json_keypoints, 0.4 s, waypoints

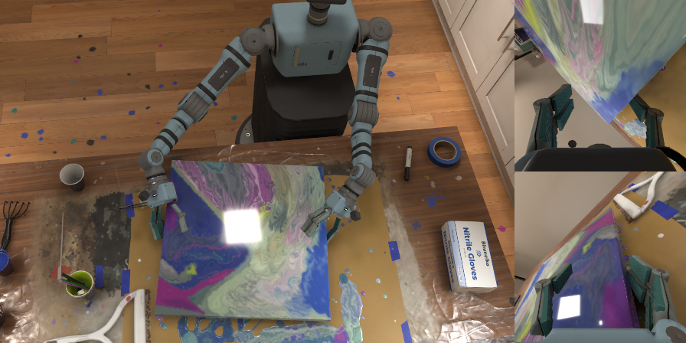R 609 -524 65, 90 19 -39, -11 -76 -64, 90. L 667 -79 59, 55 -63 -55, 10 70 -71, 90. Camera 1212 -419 1557, -46 11 -88, 13 99 5
{"right": {"points": [501.2, -546.9, 111.3, 615.7, -481.9, 100.2, 603.2, -565.9, 29.5]}, "left": {"points": [600.3, -3.1, 124.8, 672.1, -40.3, 20.4, 661.0, -117.3, 98.2]}}

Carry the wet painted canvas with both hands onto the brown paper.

{"right": {"points": [501.3, -545.3, 137.1, 615.7, -480.1, 126.2, 603.4, -564.0, 55.4]}, "left": {"points": [599.9, -5.2, 150.6, 671.8, -42.5, 46.5, 660.7, -119.3, 124.1]}}
